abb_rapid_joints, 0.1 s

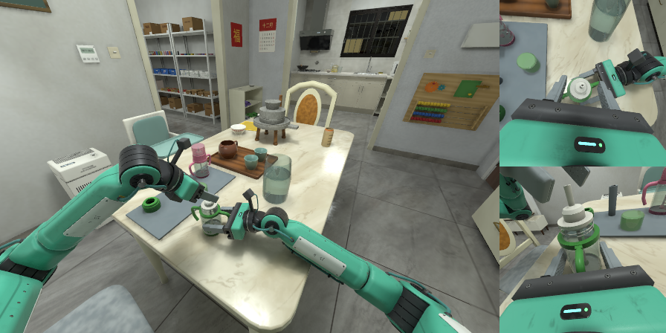R joints 49 16 -64 101 -104 32 -24, 541 189 810, 13 97 -21, 99 -13 0, 65. L joints 52 49 -32 131 -113 88 26, 540 193 919, 55 -40 -74, -59 -81 0, 61. Torso joints 450. Base. Camera 144 13 1264, 85 11 -52, 13 -99 0
T_ROB_R: MoveAbsJ [49.1,15.9,-63.5,100.7,-103.6,31.7,-23.6], vmax, fine, tool0;
T_ROB_R: g_MoveTo 65.1;
T_ROB_L: MoveAbsJ [52.1,49.3,-31.8,130.7,-113.2,88.1,25.8], vmax, fine, tool0;
T_ROB_L: g_MoveTo 61.3;
Set_torso [450.1];
Set_base [0.0,0.0,0.0];

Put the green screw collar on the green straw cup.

T_ROB_R: g_MoveTo 55.2;
T_ROB_L: MoveAbsJ [56.7,49.5,-30.2,130.2,-108.6,92.2,27.2], vmax, fine, tool0;
T_ROB_L: g_MoveTo 76.4;
